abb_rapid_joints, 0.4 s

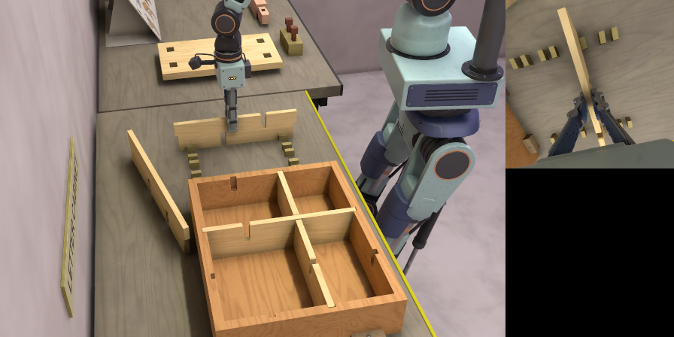R joints -9 42 -8 112 11 27 -16, 481 20 64, 0 0 -100, 16 -99 0, 11. Torso joints 424. Base. Camera 462 1353 920, -2 -80 -60, -100 3 -1
MoveAbsJ [-8.8,42.4,-7.7,111.6,11.5,27.0,-16.3], vmax, fine, tool0;
g_MoveTo 11.2;
Set_torso [424.1];
Set_base [0.0,0.0,0.0];

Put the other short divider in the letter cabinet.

MoveAbsJ [-10.6,36.2,-8.6,112.8,9.5,31.8,-16.1], vmax, fine, tool0;
g_MoveTo 0.0;
